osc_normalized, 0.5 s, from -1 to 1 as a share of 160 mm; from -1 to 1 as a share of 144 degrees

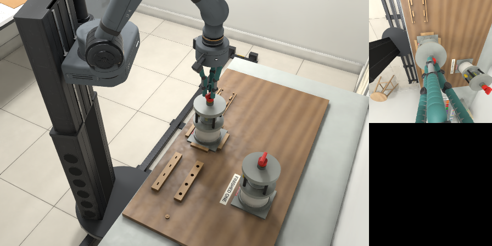R 437 -60 236, 0 -1 -100, 95 31 0, 17. Base. Camera 482 -1012 1070, -9 69 -72, 99 13 0

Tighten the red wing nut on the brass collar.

[0.027, 0.004, -0.008, 0.004, 0.001, -0.429, 0.88, 0.000, 0.000, 0.000]
